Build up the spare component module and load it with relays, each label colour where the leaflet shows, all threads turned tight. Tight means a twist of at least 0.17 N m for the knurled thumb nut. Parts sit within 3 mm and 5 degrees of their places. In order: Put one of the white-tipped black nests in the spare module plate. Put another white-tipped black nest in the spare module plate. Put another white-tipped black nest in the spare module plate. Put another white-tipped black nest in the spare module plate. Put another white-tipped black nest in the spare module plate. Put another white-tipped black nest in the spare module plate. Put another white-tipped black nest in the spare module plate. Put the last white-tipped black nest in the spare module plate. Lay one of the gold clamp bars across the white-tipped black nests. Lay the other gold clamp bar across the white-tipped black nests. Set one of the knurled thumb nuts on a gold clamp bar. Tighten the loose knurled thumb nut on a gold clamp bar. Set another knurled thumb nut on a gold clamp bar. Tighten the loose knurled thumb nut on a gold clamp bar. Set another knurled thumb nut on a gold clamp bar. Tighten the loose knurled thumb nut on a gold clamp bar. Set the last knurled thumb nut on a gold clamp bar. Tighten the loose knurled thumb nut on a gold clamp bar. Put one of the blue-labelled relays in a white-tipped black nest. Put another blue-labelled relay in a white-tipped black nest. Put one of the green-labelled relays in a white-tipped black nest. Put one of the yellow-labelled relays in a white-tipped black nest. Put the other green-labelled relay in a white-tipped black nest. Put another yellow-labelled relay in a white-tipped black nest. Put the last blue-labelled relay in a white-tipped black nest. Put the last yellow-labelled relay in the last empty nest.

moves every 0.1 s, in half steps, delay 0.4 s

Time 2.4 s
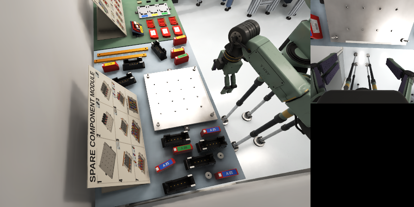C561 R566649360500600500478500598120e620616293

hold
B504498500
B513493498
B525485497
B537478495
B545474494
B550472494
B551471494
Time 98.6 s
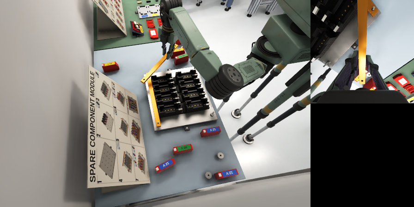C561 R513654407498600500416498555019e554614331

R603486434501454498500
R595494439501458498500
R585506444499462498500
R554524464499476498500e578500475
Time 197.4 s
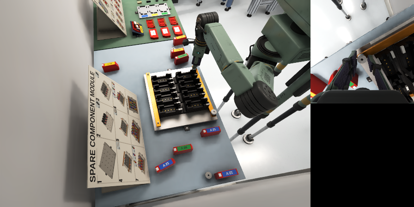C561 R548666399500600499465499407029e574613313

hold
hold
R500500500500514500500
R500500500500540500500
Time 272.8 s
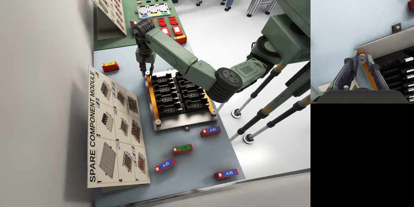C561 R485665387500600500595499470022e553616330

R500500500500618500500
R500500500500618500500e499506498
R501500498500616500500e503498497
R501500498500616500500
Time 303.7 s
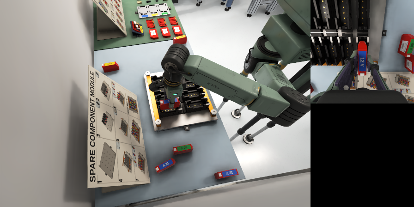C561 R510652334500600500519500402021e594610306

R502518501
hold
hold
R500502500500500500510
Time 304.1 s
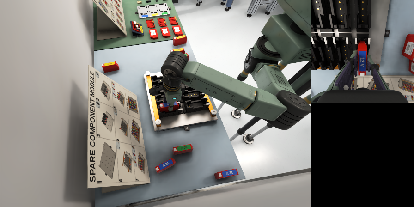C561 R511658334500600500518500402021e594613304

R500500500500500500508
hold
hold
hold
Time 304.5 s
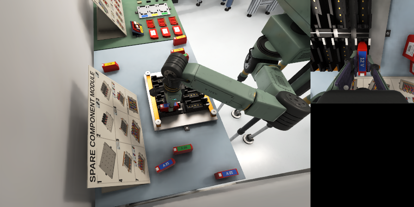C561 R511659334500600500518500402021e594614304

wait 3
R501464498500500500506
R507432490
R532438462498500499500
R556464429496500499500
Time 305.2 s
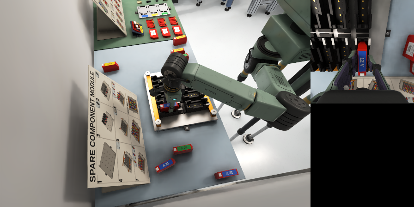C561 R511659334500600500518500402029e594614304

R572488411494500498500
R578504404492500498500
R579510400492500498500
R579510400494500498500
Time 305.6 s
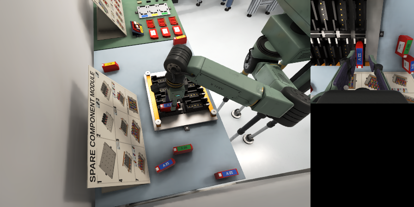C561 R514649331500600499518499402035e597609305

R581510401494500498500
R582510399492500498500
R580510399492502498500
R580510399492500498500
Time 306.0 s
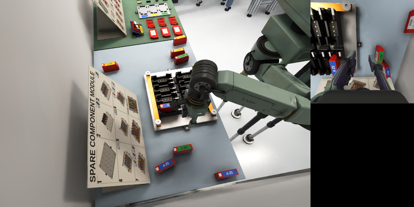C561 R530648310501600494518494402035e616611301

R578512404492500498500
R572520411492500498500e556496516
R548534435e542494514
R525542466
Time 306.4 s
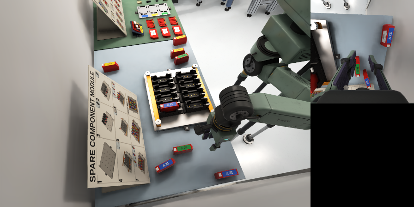C561 R548650288501599490518490402035e634616301

R509530484
R502512494498500499500
hold
hold
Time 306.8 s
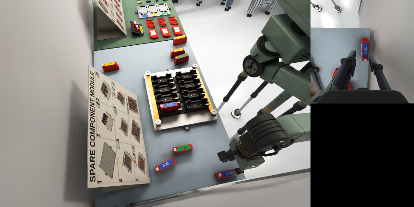C561 R563655270502599486518486403035e646617303

hold
R501524498
R501548496
R502554494
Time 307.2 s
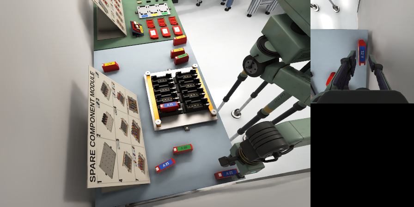C561 R564659268502599485518485403035e647619303

R500544494
R499526498498502499500
hold
R500498500500500500500
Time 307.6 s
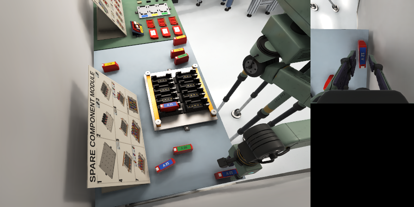C561 R565664267503599485518485403035e648621302

R502498501500500500478
R500500500500500500500
hold
hold
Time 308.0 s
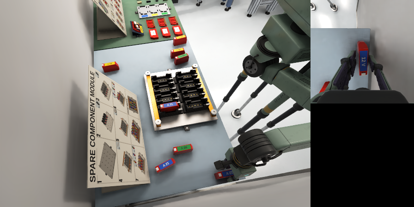C561 R564670266503599484517484403035e648624302

hold
hold
hold
hold
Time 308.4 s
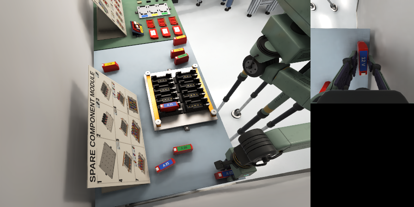C561 R564670266503599484517484403024e648624302

hold
hold
R501468504
R499436512
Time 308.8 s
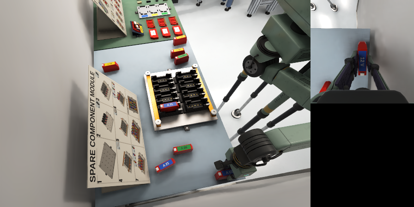C561 R564670266503599484517484403021e648624302

R489420530
R475426549
R459444574
R449468593
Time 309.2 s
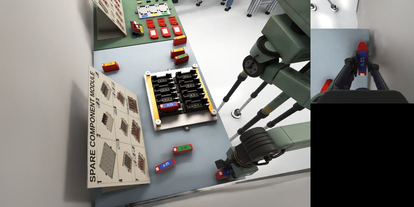C561 R564665267503599484517484403021e648623302

R443480600e452486494
R443482602e443496489
R442482606e434496489
R443480602e428496491
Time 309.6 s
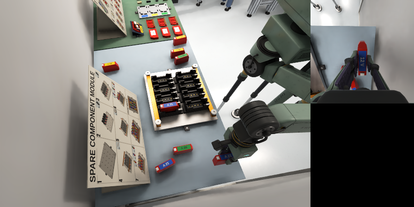C561 R558652280503599484517484403021e644614304

R442480604e417500492
R443482602e416488502
R443482602502498501500e414482510
R442480604e409482517
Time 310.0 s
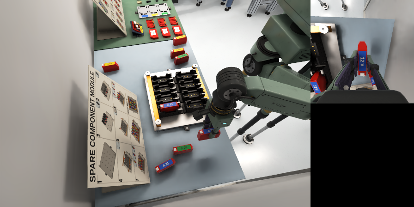C561 R545647303503599484517484403021e632611302

R443482602
R442480604e407480531
R442480606e404482536
R443482602
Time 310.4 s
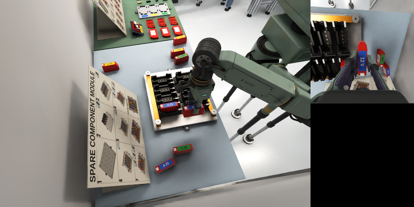C561 R532643326503599484518484403021e613608303

R442480604
R443482602
R444488598
R447496593
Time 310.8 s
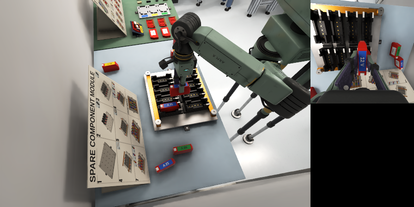C561 R519639349503599484518484403021e592604309

R465518563
R483540530
R493548508
R498546499
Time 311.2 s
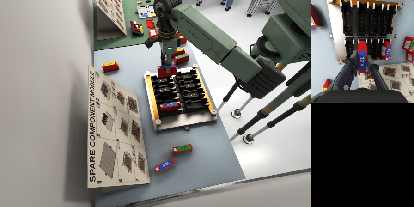C561 R507635371504599484518484403021e574598323

R501542498
R500538500
R500522500
R500506500
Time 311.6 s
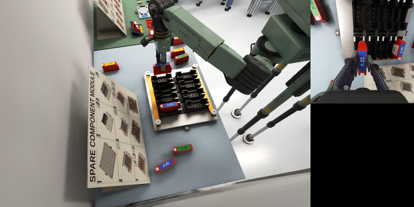C561 R503644378503599484518484403021e567600328

hold
hold
hold
R500500500508500500500
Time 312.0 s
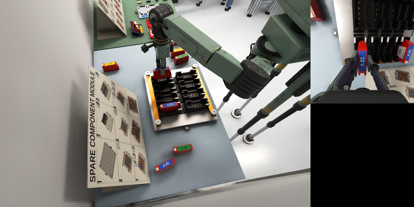C561 R503650377503599485518484403021e566602326

R501500498516500503500
R501502496520500502500
R501502498518500501500
R498500499510500501500
hold
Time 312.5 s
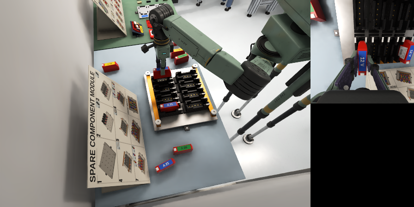C561 R503650378502599489518488402021e567603325

hold
hold
hold
R500510500
